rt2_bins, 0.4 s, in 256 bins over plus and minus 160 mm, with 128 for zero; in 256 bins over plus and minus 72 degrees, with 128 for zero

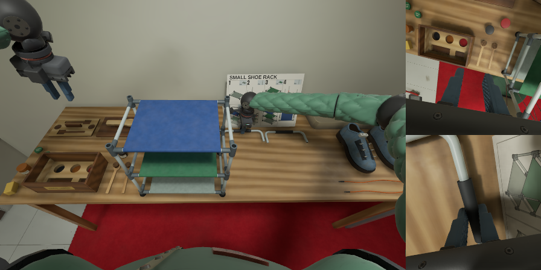R 786 -225 809, -3 0 -100, 100 2 -3, 17. L 561 425 1230, 5 15 -99, -1 -99 -15, 30. Base. Head 0 50. Camera 137 2 1560, 63 0 -77, 0 -100 0

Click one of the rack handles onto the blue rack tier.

0 127 134 205 139 117 139 255 128 127 128 128 128 128 186 128 128 128 128 128
